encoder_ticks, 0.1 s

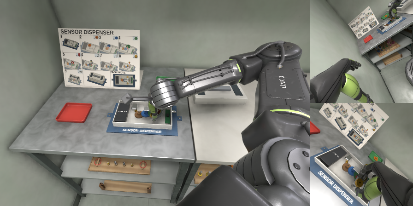R joints 97 66 -110 134 45 -84 105, 411 -277 878, 1 2 -100, 86 -50 0, 29, tips 15 25 124, 23 68 125, 6 69 125, -10 41 65, -21 39 58. L joints -18 69 70 122 107 -107 -7, 267 414 1075, 0 0 -100, -85 53 0, 96, tips 15 12 123, 21 -106 124, 4 -106 125, -13 -107 122, -28 -104 102. Torso joints 368. Base. Head -36 45. Camera 86 -47 1339, 57 -41 -71, -59 -81 0
3151,2796,792,3571,2564,1088,3244,29,15,25,124,23,68,125,6,69,125,-10,41,65,-21,39,58,1843,2839,2848,3430,3262,834,1967,96,15,12,123,21,-106,124,4,-106,125,-13,-107,122,-28,-104,102,368,0,0,2048,1639,2562

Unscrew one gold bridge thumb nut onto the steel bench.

3123,2679,826,3506,2671,903,3523,29,15,25,124,23,68,125,6,69,125,-10,41,66,-21,39,59,1842,2833,2846,3434,3258,835,1964,96,15,12,123,21,-106,124,4,-106,125,-13,-107,122,-28,-104,102,371,0,0,2048,1640,2561
